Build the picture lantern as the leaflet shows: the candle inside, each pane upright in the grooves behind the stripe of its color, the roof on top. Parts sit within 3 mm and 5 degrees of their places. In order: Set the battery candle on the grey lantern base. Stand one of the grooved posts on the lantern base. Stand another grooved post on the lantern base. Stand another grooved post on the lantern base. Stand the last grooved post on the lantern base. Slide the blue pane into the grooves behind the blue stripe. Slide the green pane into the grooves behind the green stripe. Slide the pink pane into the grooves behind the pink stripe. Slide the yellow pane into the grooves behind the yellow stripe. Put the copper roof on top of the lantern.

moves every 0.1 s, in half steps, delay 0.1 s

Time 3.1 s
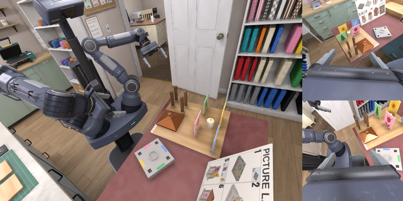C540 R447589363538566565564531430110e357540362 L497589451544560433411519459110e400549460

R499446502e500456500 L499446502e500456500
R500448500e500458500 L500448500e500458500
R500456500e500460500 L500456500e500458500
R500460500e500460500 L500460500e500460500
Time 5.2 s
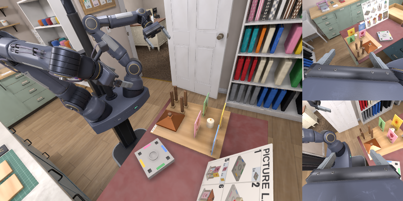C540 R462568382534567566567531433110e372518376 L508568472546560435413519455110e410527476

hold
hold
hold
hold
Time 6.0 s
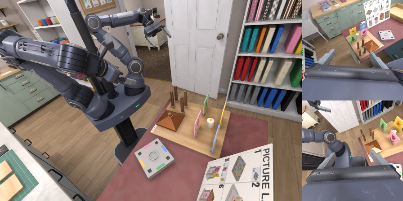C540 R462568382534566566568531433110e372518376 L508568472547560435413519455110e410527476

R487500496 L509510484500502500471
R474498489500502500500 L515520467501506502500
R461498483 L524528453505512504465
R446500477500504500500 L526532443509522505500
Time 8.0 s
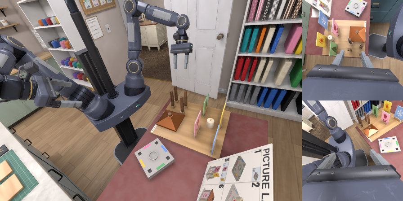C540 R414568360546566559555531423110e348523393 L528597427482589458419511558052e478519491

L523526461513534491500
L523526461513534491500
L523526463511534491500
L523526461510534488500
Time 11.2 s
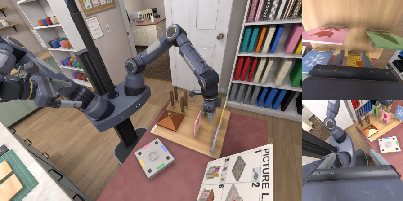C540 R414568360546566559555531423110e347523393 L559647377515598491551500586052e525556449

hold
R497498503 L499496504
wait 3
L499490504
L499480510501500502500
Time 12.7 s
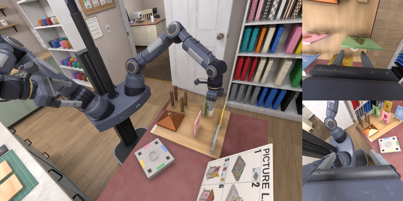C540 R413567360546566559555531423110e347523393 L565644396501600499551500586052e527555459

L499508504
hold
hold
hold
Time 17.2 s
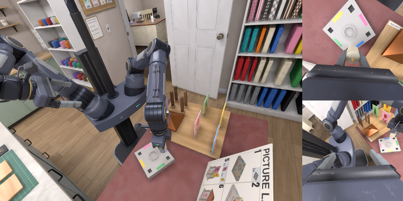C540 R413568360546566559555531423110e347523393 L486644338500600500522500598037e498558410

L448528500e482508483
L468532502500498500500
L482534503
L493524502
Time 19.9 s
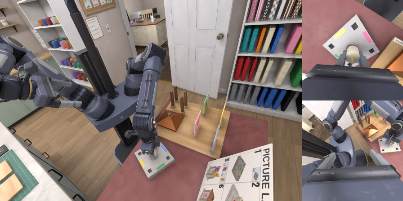C540 R413567360546566559555531423110e347523393 L478654337500600500520500598037e495561406

L499506502
L501506502
L501508502
L499508502
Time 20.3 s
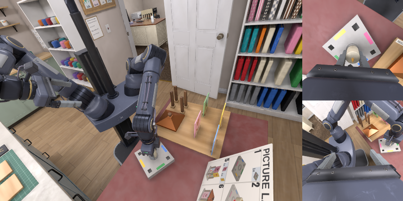C540 R413568360546566559555531423110e347523393 L477656337500600500520500598037e495562405

L499506504
hold
hold
L499500502500500500515
hold
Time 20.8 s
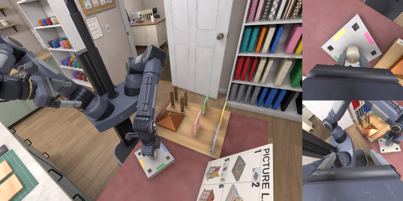C540 R413568360546566559555531423110e347523393 L477657337500600500520501598037e495563405

hold
hold
L501498502
hold
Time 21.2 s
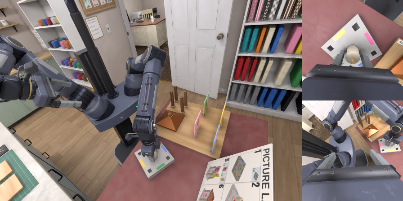C540 R413568360546566559555531423110e347523393 L477658337500600500520500598052e495563405

L501494502
L499486504
L499470504
L499450502
L501432502
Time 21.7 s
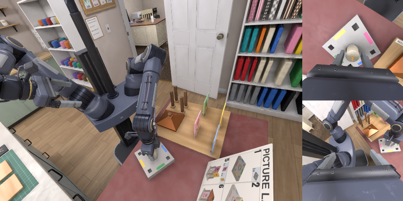C540 R413568360546566559555531423110e347523393 L478653337500600500520500598052e494560406

L502414509499498498500e499462525
L507408519499492496495
L515412537500484494500
L523430558500476492490
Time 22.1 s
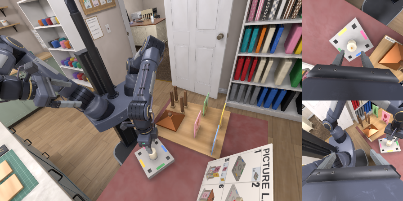C540 R413568360546566559555531423110e347523393 L479635339502600499516501599052e494549414

L530450573499470489500
L535464582499466487495
L537476589501466488500
L540484594504466487495e503458563
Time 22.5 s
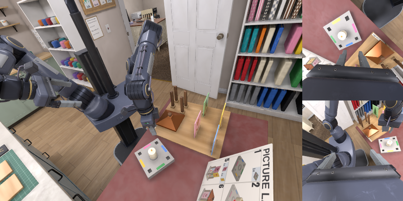C540 R413567360546566560555531423110e347523393 L484626352509600499497501600037e494539425

L540492594504464487500
L540498594504464487500
L536498593505466489500
L536498593507466490500
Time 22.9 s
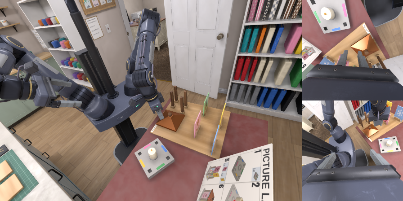C540 R413568360546566559555531423110e347523393 L494624374519598506468501595032e493529441

L538498596507466490500
L536498595508466488500
L535498597508466488500
L534498595509466490500
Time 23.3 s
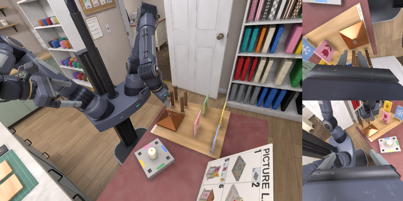C540 R413568360546566560555532423110e347523393 L503624395525596516445500583032e491524452

L534498593509466490500e500492544
L535498597511466491500
L534498595510466493500
L532498592510468493500
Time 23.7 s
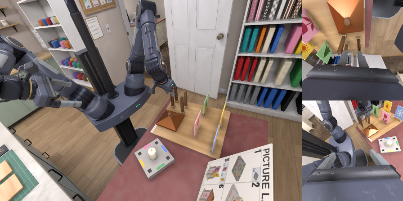C540 R413567360546566559555531423110e347523393 L511624415526592529425500567032e491522461

L531498590508474494500
L527502576505484495500
L519508557505490497500
L513514541
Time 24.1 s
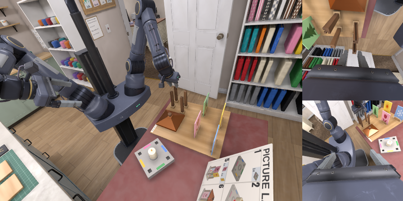C540 R413567360546566559555531423110e347523393 L517624432524590538415500553032e490521468

L508514523500498500500
L503512511
L501506504
hold
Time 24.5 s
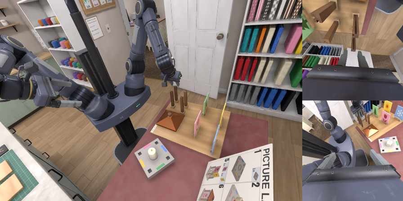C540 R413567360546566559555531423110e347523393 L519627436523589539414500551032e490521469

hold
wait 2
L498500499
hold
hold
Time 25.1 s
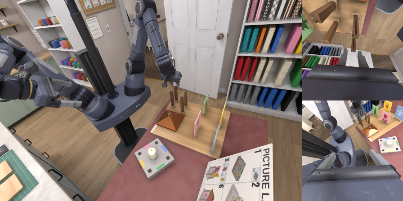C540 R413567360546566559555531423110e347523393 L519627436523589539414500552032e490521469

hold
L501508504
L500518506
L501532511
L503540511
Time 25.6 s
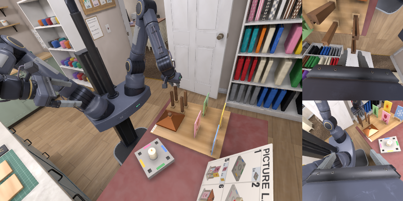C540 R413567360546566559555531423110e347523393 L519630437523589538414500552032e491522468

L503540511
L504532509501500498500
L502520507
L499510504500500500468
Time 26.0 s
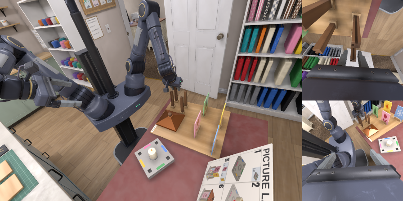C540 R413567360546566559555531423110e347523393 L520638439524589539414500552032e495524462

L499506504
L499504504
hold
L499500502
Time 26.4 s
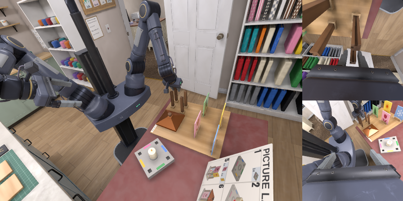C540 R413567360546566559555531423110e347523393 L520639439523589539414500552024e495524462

hold
L499498502
L499490502
L499480502
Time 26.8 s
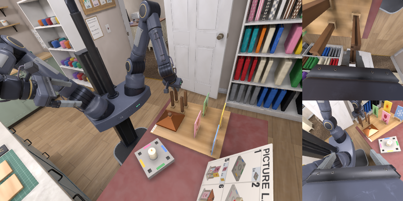C540 R413567360546566559555531423110e347523393 L520639439523589539414500551016e495524462

L498462501
L499442502
L499420502
L498406499500502500500
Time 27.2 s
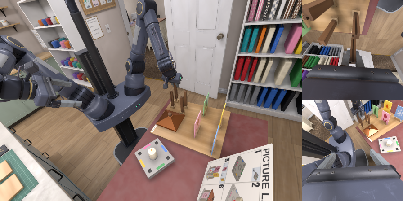C540 R413567360546566559555531423110e347523393 L520627439524589539414500552016e489521471

L498398491500512500500
L497400481502522501500
L495414465502530501500
L493432452500536500500
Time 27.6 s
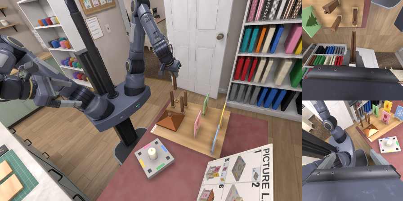C540 R413567360546566559555531423110e347523393 L520606434529589535423500564016e482519481

L491452443500540500500
L489468437501540498500
L488482430500538500500
L487492428500538500500
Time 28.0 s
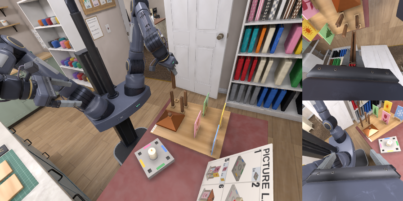C540 R413567360546566559555531423110e347523393 L517599423537589526442500581016e482519480

L487502428500538500500
L487508428498538499500
L485512427498540499500
L486516430500540500500
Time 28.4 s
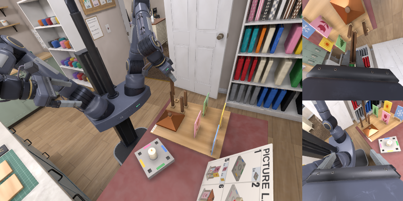C540 R413567360546566559555531423110e347523393 L514600405543589513471500596016e485519470

L486520432500540500500
L486520432498538499500
L484522431498538499500
L483524433499540502500e519512462
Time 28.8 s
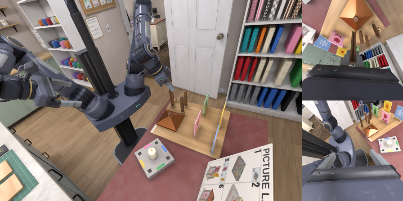C540 R413567360546566559555531423110e347523393 L511604391546589502496500600016e486520463

L485526434499538502500
L485526434498538499500
L483526433498540499500
L483526435498540499500
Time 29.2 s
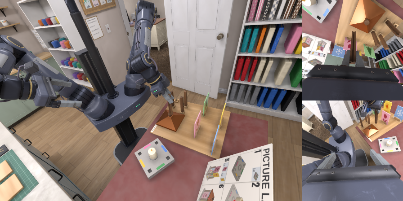C540 R413568360546566559555531423110e347523393 L507610374543589487528500596016e490524452

L485526434498538499500
L483526435500538500500
L483526435499540502500
L483526435498540501500
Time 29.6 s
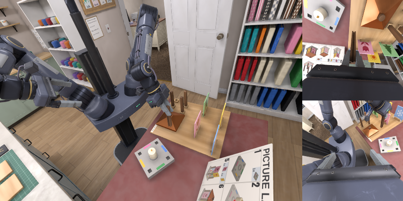C540 R413568360546566559555531423110e347523393 L504616361539589477552500586016e492527445

L483526435498538499500
L481526434500538500500
L481528434500536500500
L483526435498532499500e523540456
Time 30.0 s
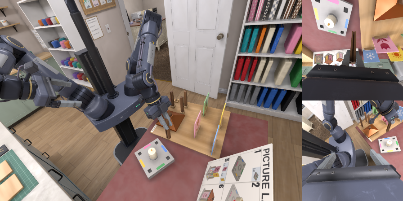C540 R413567360546566559555531423110e347523393 L500623345529589466576500565016e497535433

L482526437498526499500e517540455
L486528444498520499500
L489530457500512500500
L492528475500506500500
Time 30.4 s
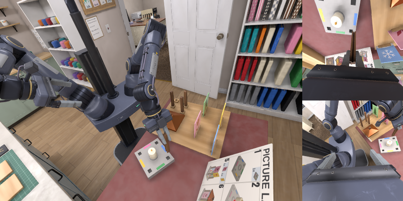C540 R413568360546566559555531423110e347523393 L497628333524589462585500553016e499541426

L496522491
L498514499
L499506504
hold
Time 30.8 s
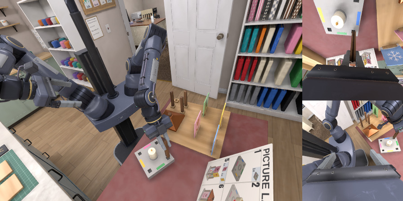C540 R413567360546566559555531423110e347523393 L496633331523589461586500552016e499545421

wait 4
L501498504
hold
hold
hold
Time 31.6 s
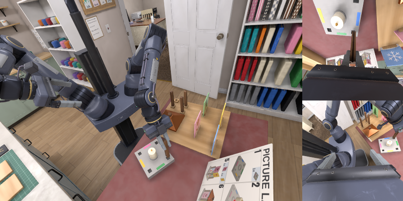C540 R413568360546566559555531423110e347523393 L496633331523589461586500552016e499545421

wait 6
L501502498498498501500
L499506498
L500510500498500499500
L499510502
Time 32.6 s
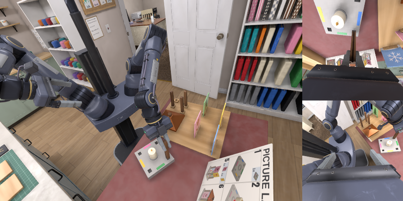C540 R413568360546566559555531423110e347523393 L496634330523589461585501552016e499545421

L499510502
L499508502
L499508502
L499508504
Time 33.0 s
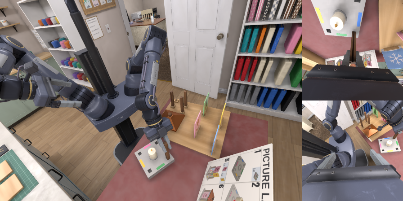C540 R413568360546566559555531423110e347523393 L496637330524589460585501552016e498546420

L501508504
L501510502
L499510502
L499506502
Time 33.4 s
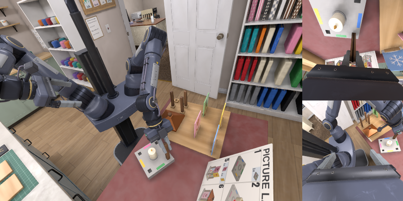C540 R413567360546566559555531423110e347523393 L496639330524589460585501552016e498547419

L499502504
hold
hold
hold
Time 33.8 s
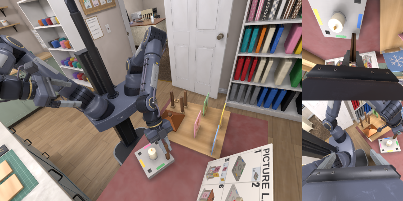C540 R413568360546566559555531423110e347523393 L496639330524589460585501552016e498547419

L501500502500500500516
hold
hold
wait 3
L497492503
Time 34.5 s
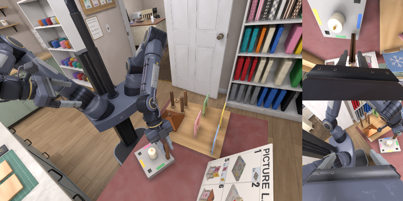C540 R413568360546566559555531423110e347523393 L496640330524589460585501552032e498547419

L496484505
L496468507
L495446511
L497430518
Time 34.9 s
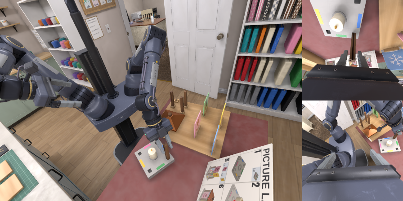C540 R413568360546566559555531423110e347523393 L495635331524589460585501552032e498544422

L499426527499504502500e510472544
L507436541500510500500
L520452562500518500500
L529470581500528500500
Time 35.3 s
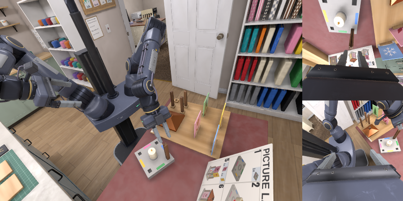C540 R413568360546566559555531423110e347523393 L496622336522589459587501549032e499538430

L536488593500534500500
L539500598500536500500
L541504599502538501500
L540506596502538501500e533508605
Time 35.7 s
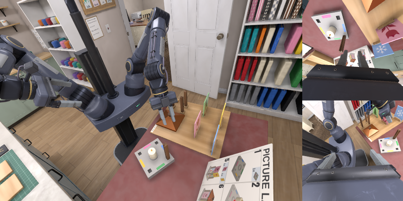C540 R413567360546566560555531423110e347523393 L503619355512588455596501528032e506533451

L539506598500538500500
L540506601500538500500
L539506598500538500500
L539508598500540500500
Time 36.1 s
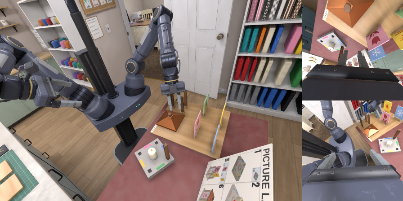C540 R413567360546566559555531423110e347523393 L513620378498589454600500496032e512536479

L541508599500540500500e512534591
L541508599502538501500e509536586
L541506599502538501500
L539506598500536500500
